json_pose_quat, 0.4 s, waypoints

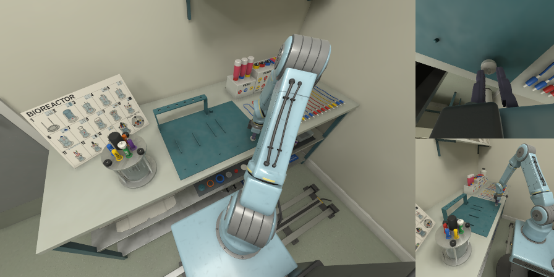R 394 -312 49, 1 -1 -100, 64 -77 1, 19. Base. Camera 8 150 710, 56 -28 -78, -45 -90 0
{"arm": {"position": [0.394, -0.312, 0.049], "rotation": [0.004, 0.940, 0.342, 0.002], "gripper": 0.019}, "base": [0.000, 0.000, 0.000]}

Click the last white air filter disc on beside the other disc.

{"arm": {"position": [0.398, -0.315, 0.043], "rotation": [0.003, 0.942, 0.336, -0.001]}}
